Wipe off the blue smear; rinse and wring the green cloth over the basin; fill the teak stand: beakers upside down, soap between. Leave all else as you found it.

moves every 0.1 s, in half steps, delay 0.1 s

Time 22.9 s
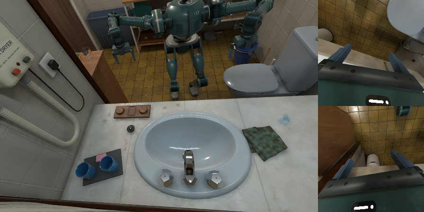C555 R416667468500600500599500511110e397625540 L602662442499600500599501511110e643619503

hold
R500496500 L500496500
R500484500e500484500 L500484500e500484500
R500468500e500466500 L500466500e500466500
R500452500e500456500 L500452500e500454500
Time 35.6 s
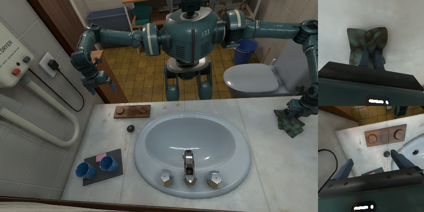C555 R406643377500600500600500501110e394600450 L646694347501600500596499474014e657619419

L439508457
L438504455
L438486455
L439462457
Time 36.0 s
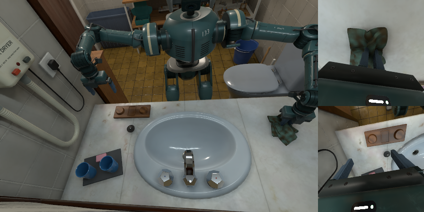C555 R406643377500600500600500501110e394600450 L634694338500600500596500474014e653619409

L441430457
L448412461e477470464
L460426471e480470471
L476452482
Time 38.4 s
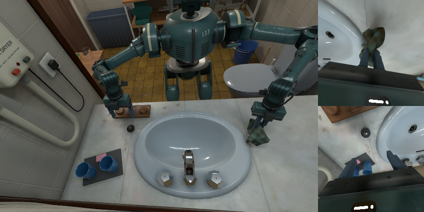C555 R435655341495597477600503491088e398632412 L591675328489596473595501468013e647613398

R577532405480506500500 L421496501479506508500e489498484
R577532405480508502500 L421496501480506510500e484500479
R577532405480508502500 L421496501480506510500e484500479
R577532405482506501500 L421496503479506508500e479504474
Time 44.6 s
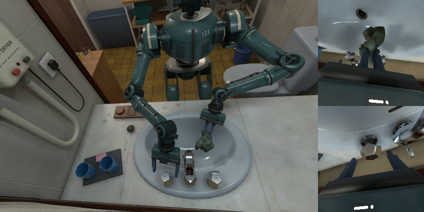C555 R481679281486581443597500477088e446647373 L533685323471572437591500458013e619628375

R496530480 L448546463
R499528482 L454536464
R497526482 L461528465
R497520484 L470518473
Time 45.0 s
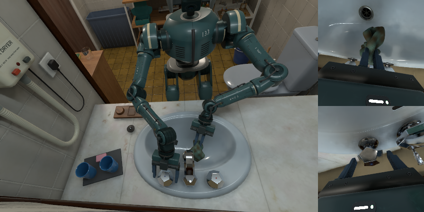C555 R480685277487581443597500477088e449647372 L522696315471572437591500458013e606634370

R498512490500498500460 L480512483
R499504496500500500460 L491504494
R500500500500500500460
R500500500500500500460
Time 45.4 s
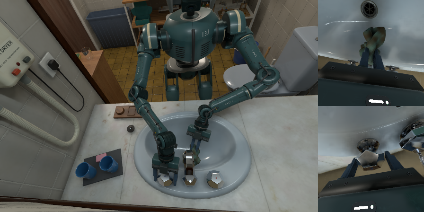C555 R479688275487581443597500477073e451647372 L517698311471572437591500458013e601636369

R500500500500500500490
R500500500500500500490
R500500500500498500490 L500500500
R502500500500494500500
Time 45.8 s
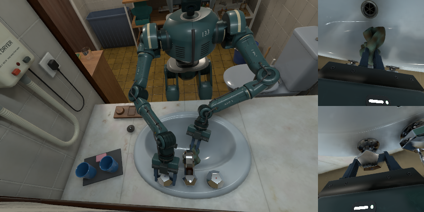C555 R479688275486581443597500477071e451647372 L517698311471572437591500458013e601636369

R502500500498486500500
R506500499498474500500 L500500500
R506500499500462500500
R508500500500454500500
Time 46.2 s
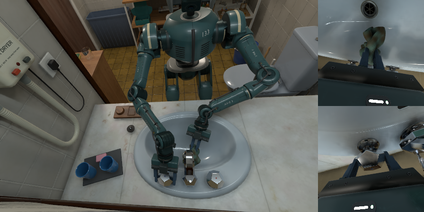C555 R479688275491581442599500485071e449648373 L517698311471572437591500458013e601636369

R508500500498450500500
R508500500498448500500
R509500502498448500500
R509500502500452500500
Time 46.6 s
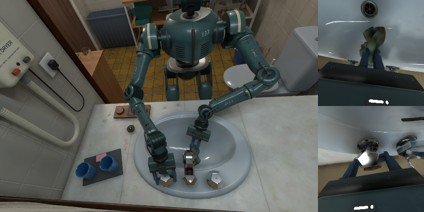C555 R481688275511581443598500518071e444648374 L517698311471572437591500458013e601636369

R509500502498456500500
R507498503498468500500
R504498501498478500500
R504498501500488500500
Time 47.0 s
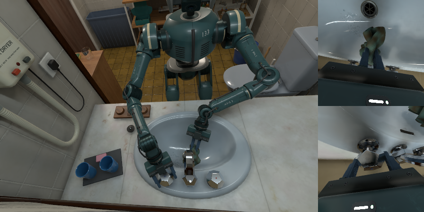C555 R482688275527581448589500545071e443647374 L517699311471572437591500458013e601636369

hold
hold
hold
hold
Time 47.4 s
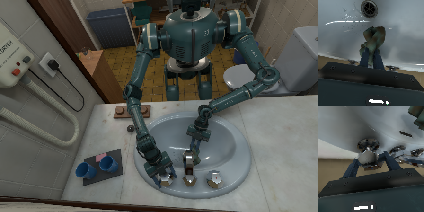C555 R482688275529581449587500549071e443647374 L517698311471572437591500458013e601636369

hold
hold
hold
hold
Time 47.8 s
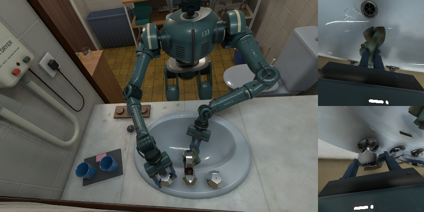C555 R482688275529581449587500549071e443647374 L517698311471572437591500458013e601636369

hold
hold
hold
hold
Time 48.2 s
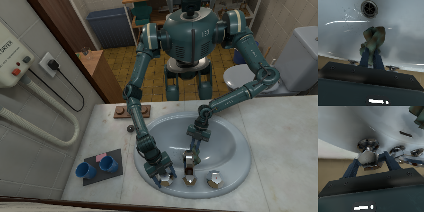C555 R482688275529581449587500549071e443647374 L517698311471572437591500458013e601636369

hold
hold
hold
hold
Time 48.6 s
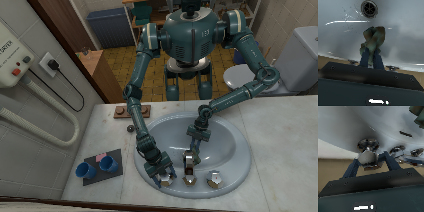C555 R482688275529581449587500549071e443647374 L517698311471572437591500458013e601636369

hold
hold
hold
hold
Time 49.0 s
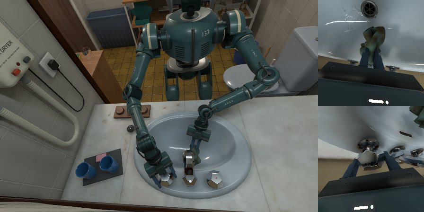C555 R482688275529581449587500549071e443647374 L517698311471572437591500458013e601636369

hold
hold
hold
hold
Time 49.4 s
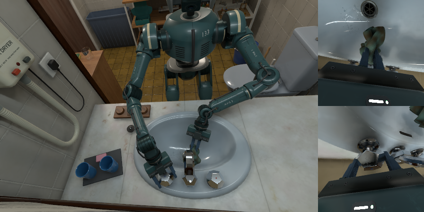C555 R482688275529581449587500549071e443647374 L517699311471572437591500458013e601636369

hold
hold
hold
hold
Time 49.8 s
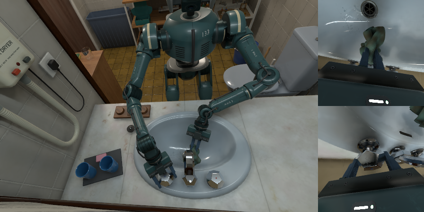C555 R482688275529581449587500549071e443647374 L517699311471572437591500458013e601636369

hold
hold
hold
hold
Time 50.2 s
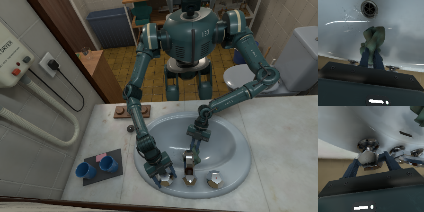C555 R482688275529581449587500549071e443647374 L517699311471572437591500458013e601636369

hold
hold
hold
hold
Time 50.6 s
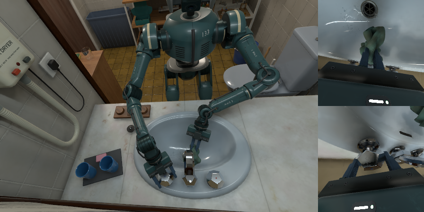C555 R482688275529581449587500549071e443647374 L517699311471572437591500458013e601636369

hold
hold
hold
hold
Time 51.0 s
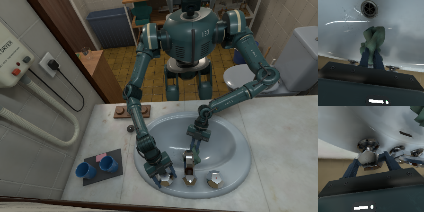C555 R482688275529581449587500549071e443647374 L517699311471572437591500458013e601636369

hold
hold
hold
hold
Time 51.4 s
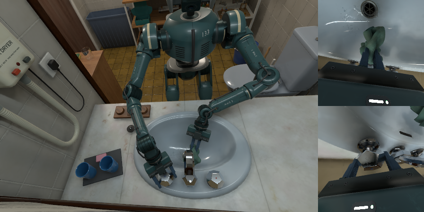C555 R482688275529581449587500549071e443647374 L517699311471572437591500458013e601636369

hold
hold
hold
hold
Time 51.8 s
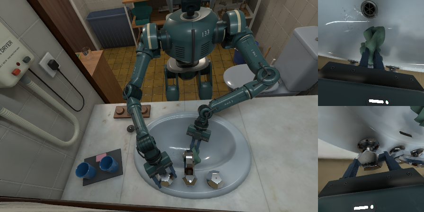C555 R482688275529581449587500549071e443647374 L517699311471572437591500458013e601636369

hold
hold
hold
hold
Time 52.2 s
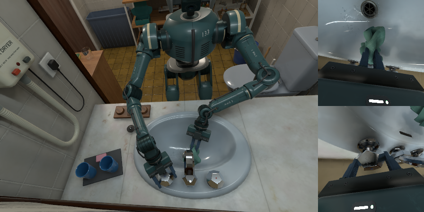C555 R482688275529581449587500549071e443647374 L517699311471572437591500458013e601636369

hold
hold
hold
hold
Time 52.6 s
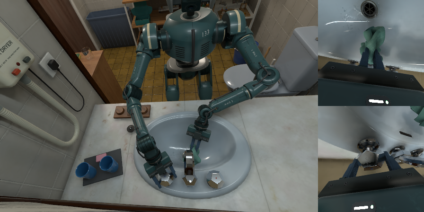C555 R482688275529581449587500549071e443647374 L517699311471572437591500458013e601636369

hold
hold
R502498500500506500500
R500500500500514500500
